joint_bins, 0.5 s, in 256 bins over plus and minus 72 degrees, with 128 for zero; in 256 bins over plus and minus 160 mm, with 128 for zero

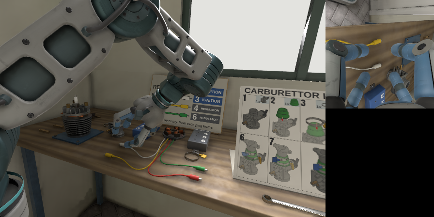R joints 66 -44 40 87 -77 56 -15, 482 -66 98, -17 65 -74, 58 67 46, 61, tips 0 -39 158, 41 0 158, 0 41 158, -41 0 158. Torso joints 533. Base. Camera 119 -434 316, 81 53 -25, 55 -83 4

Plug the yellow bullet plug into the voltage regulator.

123 133 140 134 133 123 109 70 128 128 127 127 128 128 128 127 128 129 128 128 128 128 128 128
